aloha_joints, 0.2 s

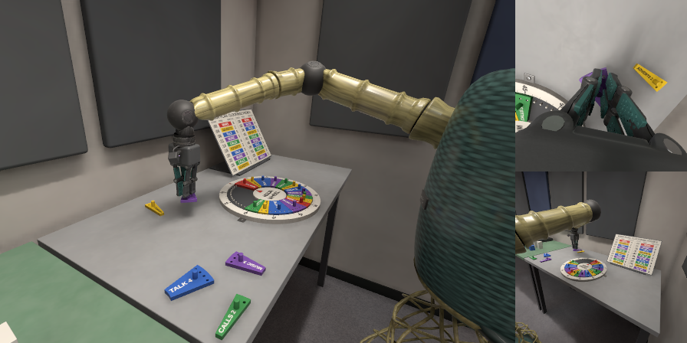R joints 108 15 65 80 -69 -74 -30, 840 52 86, 1 0 -100, 100 -4 1, 10. Torso joints 559. Camera 353 644 417, 36 -87 -33, -92 -40 5
[1.886, 0.261, 1.127, 1.392, -1.202, -1.283, -0.518, 0.09, 0.559]

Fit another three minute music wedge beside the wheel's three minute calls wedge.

[1.951, 0.357, 1.071, 1.563, -1.191, -1.239, -0.138, 0.00, 0.559]
